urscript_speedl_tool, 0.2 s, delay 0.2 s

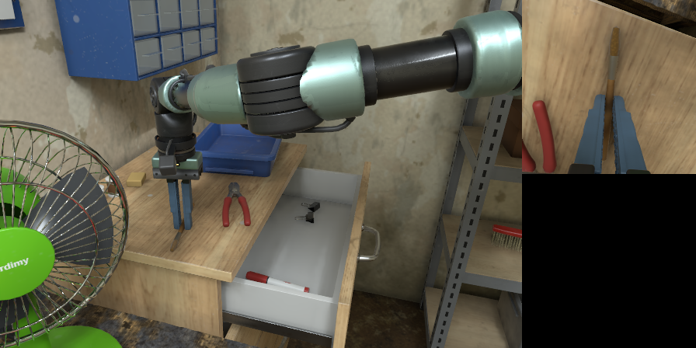R -144 399 646, 0 100 0, -100 0 7, 9. Camera 558, 0 42 91, 100 -1 0

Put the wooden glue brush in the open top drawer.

speedl(in_tool([0.000, 0.001, -0.084, 0.00, 0.00, 0.00]), a=5)
rq_move(255)
